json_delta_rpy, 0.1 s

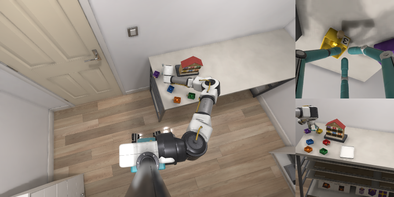R 756 -247 42, 56 -8 -82, 14 99 0, 16, tips 0 -15 200, 12 7 200, -13 7 199. Base. Camera 34 -14 1154, 36 -3 -93, -9 -100 0

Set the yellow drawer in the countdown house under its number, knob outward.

{"arm": {"position": {"x": 1.9, "y": -0.1, "z": -3.0}}}
